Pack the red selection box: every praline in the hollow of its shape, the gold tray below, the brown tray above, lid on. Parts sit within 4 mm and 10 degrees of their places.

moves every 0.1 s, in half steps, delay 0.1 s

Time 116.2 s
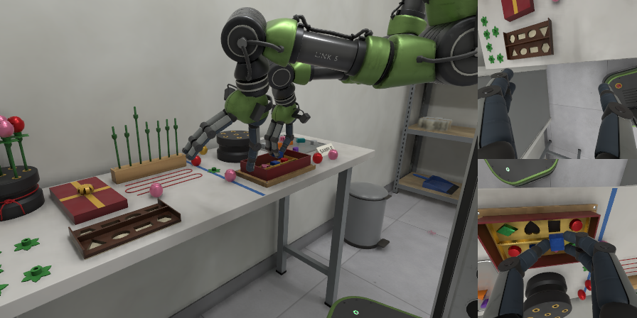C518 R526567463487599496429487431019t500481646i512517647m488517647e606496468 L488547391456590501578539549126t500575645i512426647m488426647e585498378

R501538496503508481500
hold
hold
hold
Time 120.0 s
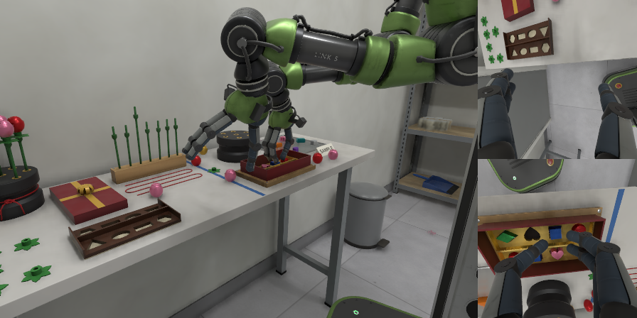C518 R526569462493600495427491432028t500477645i512522647m488522647e600495467 L488547391456590501578539549126t500575645i512426647m488426647e585498378

hold
hold
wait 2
R505492505497502508500
R506482513495508519500
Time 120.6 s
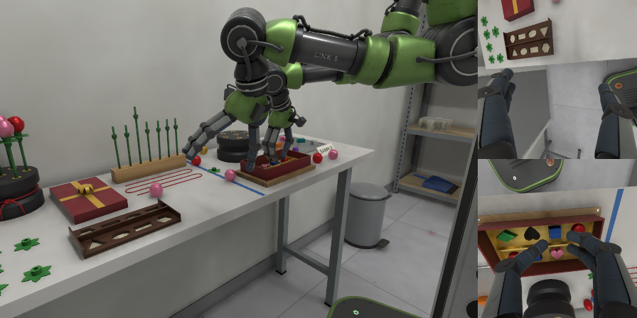C518 R526568462493600495427491432028t500477645i512522646m488522647e600495467 L488547391456590501578539549126t500575645i512426647m488426647e585498378

R511480533491526523500
R515482550489546524500
R517490562487564520500
R515494567486574516500
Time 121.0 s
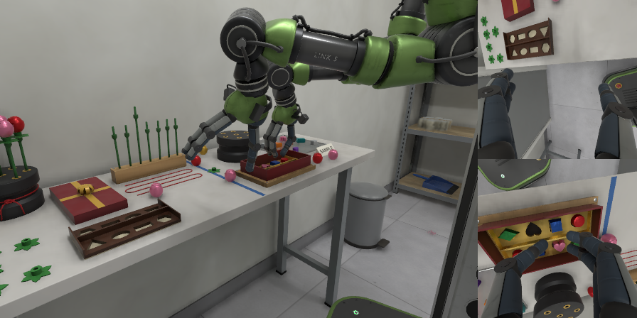C518 R526566467481598493421480442028t500477645i512522646m488522647e609497470 L488547391456590501578538549126t500575645i512426647m488426647e585498378

R514498569486578512500
R513498567485580508500
R515500565487580506500
R515500565486580504500
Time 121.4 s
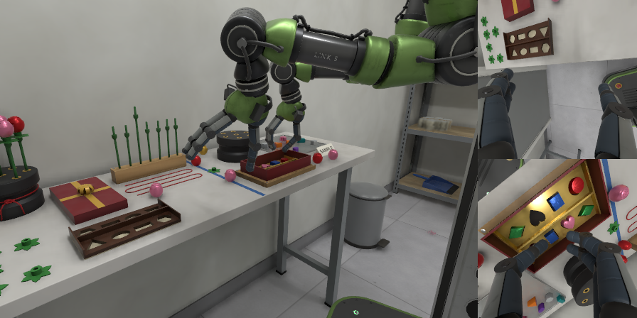C518 R529565478470595496406470484028t500477645i512522646m488522647e615498473 L488547392456590501578538549126t500575645i512426647m488426647e585498378

R513498565486580500500
R513498565484580498500
R513498565483580494500
R513500565485578492500
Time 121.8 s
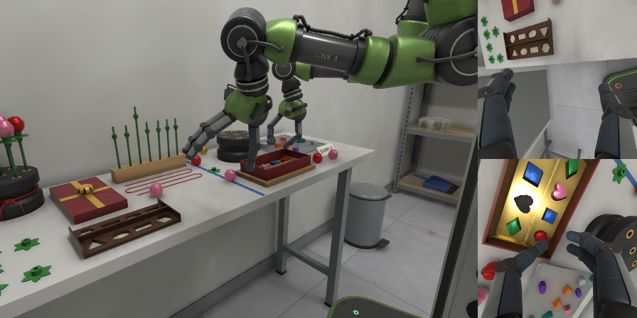C518 R531565491469595504412470538028t500477645i512522646m488522647e616498476 L488547391456590501578539549126t500575645i512426647m488426647e585498378

R511498565484578490500
R511498567484578486500
R512498569482578484500
R512498571481576480500
